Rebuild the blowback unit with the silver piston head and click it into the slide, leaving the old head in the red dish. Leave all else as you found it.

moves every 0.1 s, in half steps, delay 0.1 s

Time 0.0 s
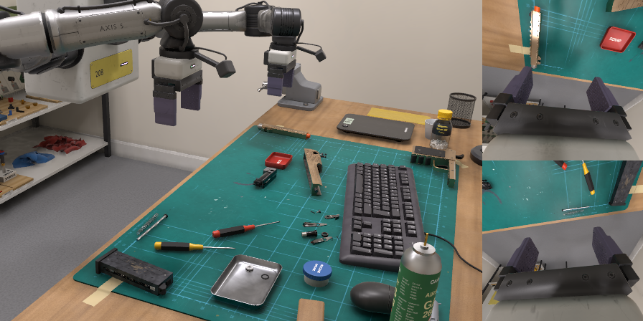C522 R473577496500600500467500405094e394544479 L527595618500600500467500405094e512561697

hold
B500495500
B500483500
B499467500
B499452500
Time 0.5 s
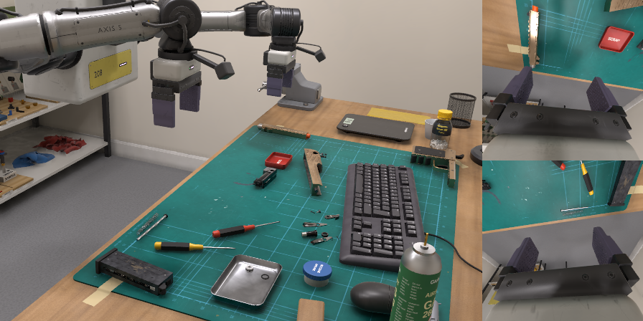C522 R472577494500600500467500405094e393544477 L526595615500600500468500405094e511561695

B499443499
B499441499
B498446500
B499456500
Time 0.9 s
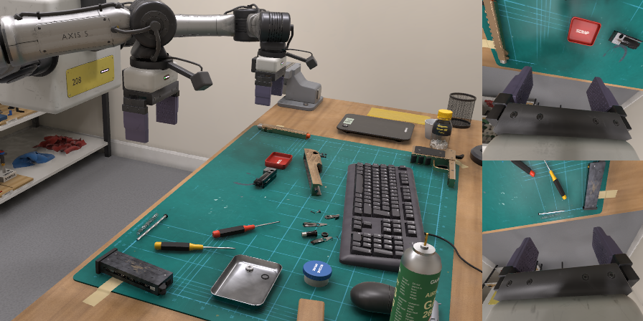C522 R463576471500600500467500406094e385544457 L518595592500600500467500406094e504561675

B500472500
B500488500
hold
hold
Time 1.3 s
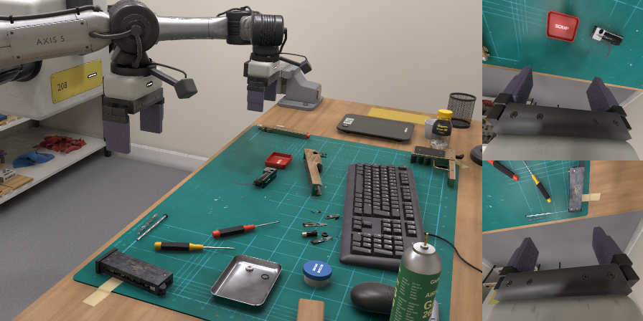C522 R460576461500600500467500406094e381544444 L514595582500600500467500406094e500561662

hold
hold
hold
hold
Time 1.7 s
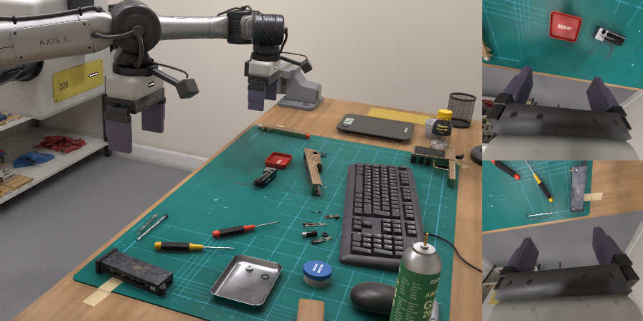C522 R460577462500600500467500405094e381544445 L514595583500600500467500406094e500561663

hold
hold
R500500503501500499460 L500502497500504500460
R506506521511500496460 L501510487500518500460
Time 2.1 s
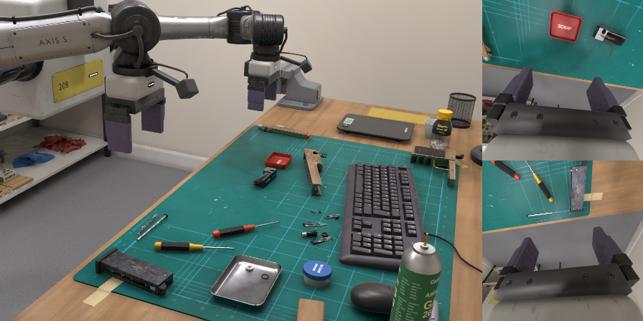C522 R460577462500600500467500405094e381544445 L514595583500600500467500406094e500561663

R513514543524500491460 L501520472500538500460
R523524571539500486460 L501532450500566500500
R529530595553500483465 L500542433500588500463
R532532609561500479500 L500550425500600500500
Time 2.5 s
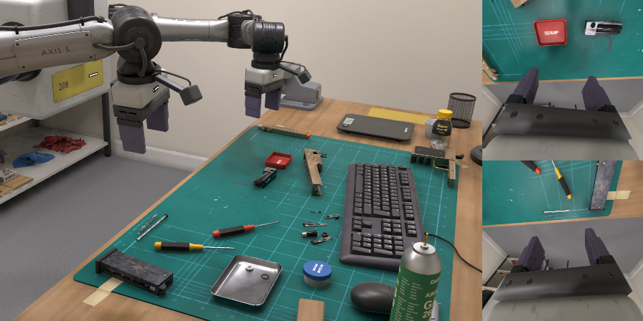C522 R463580473507598519468521407066e381546444 L515600576500600500437500422072e501563658

R534532613564500479500e502532494 L498550424500602500500e505518427
R534530613565500477500e505534497 L501550423499604499500e498516426
R534528613564500476500e511540496 L501548423499604499500e497518428
R532528611564500476500e517550499 L501550426499602499500e493520427
